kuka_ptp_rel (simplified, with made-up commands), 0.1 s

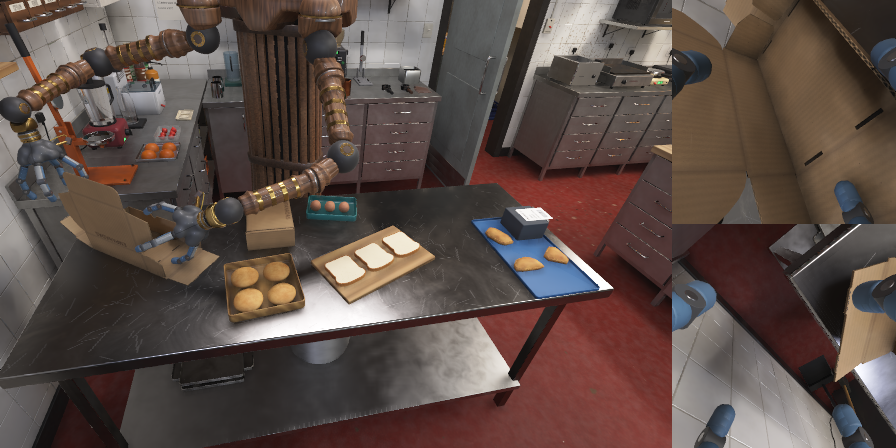R joints 78 76 -96 86 88 -77 -29, 643 -571 1007, 7 20 -98, 80 58 18, 149, tips 0 -85 179, 84 0 179, 0 84 179, -84 0 179. L joints 37 53 -91 79 108 -44 7, 728 -86 971, 8 -87 -49, -97 4 -23, 175, tips 0 102 180, 90 0 181, 0 -93 181, -88 0 181. Torso joints 476. Base. Camera 1481 674 1723, -78 -19 -59, -26 96 4

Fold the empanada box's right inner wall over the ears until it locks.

R: PTP_REL {A1 -0.02, A2 -1.70, A3 -0.29, A4 -1.25, A5 -0.67, A6 0.93, A7 -1.23}
R: GRIP(149.8)
L: GRIP(173.0)
